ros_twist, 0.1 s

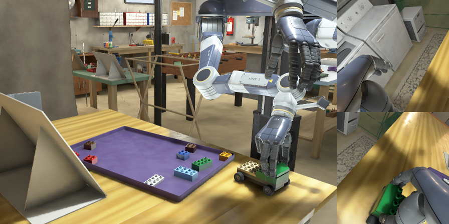R 293 335 1035, 0 14 -99, 98 18 2, 58, tips 17 15 124, 23 89 128, 6 87 125, -9 40 59, -21 39 54. L 404 400 1300, 15 -7 -99, -39 -92 0, 96, tips 15 12 123, 21 -106 124, 4 -106 125, -13 -107 122, -28 -104 102. Base. Camera 1008 854 1426, -54 -80 -27, -83 56 1

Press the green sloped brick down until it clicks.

right_twist: {linear: {x: 0.000, y: 0.000, z: 0.000}, angular: {x: 0.00, y: 0.00, z: 0.00}}
right_gripper: {position: 0.043}
right_thumb: {thumb_x: 0.000, thumb_y: 0.000, thumb_z: 0.000}
right_index: {index_x: 0.000, index_y: 0.000, index_z: 0.000}
right_middle: {middle_x: 0.000, middle_y: 0.000, middle_z: 0.000}
right_ring: {ring_x: 0.000, ring_y: 0.000, ring_z: 0.000}
right_little: {little_x: 0.000, little_y: 0.000, little_z: 0.000}
left_twist: {linear: {x: 0.001, y: 0.003, z: -0.002}, angular: {x: 0.00, y: 0.00, z: 0.00}}
left_gripper: {position: 0.096}
left_thumb: {thumb_x: 0.000, thumb_y: 0.000, thumb_z: 0.000}
left_index: {index_x: 0.000, index_y: 0.000, index_z: 0.000}
left_middle: {middle_x: 0.000, middle_y: 0.000, middle_z: 0.000}
left_ring: {ring_x: 0.000, ring_y: 0.000, ring_z: 0.000}
left_little: {little_x: 0.000, little_y: 0.000, little_z: 0.000}
cmd_vel: {linear: {x: 0.000, y: 0.000}, angular: {z: 0.00}}
